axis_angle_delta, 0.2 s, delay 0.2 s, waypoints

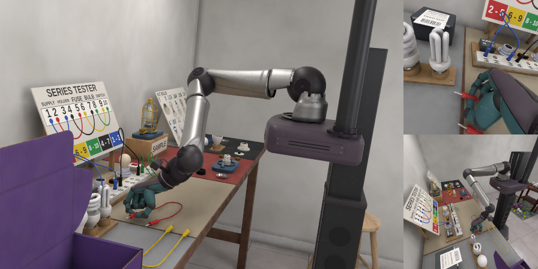R 474 275 11, 12 33 -94, 94 -34 0, 0, tips 18 36 106, 19 57 107, 7 44 64, -10 41 57, -21 41 52. Base. Camera 14 1291 506, 26 -94 -21, -95 -29 9

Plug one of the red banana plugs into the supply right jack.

position: 2.2 -1.5 5.3; rotation: -0.59 -0.46 0.66 15.5; thumb: 0.1 0.4 -0.2; index: 0.0 -0.4 -0.2; middle: 0.0 0.0 -0.1; ring: -0.1 0.1 -0.2; little: 0.0 0.1 -0.1
base: 0.0 0.0 0.0
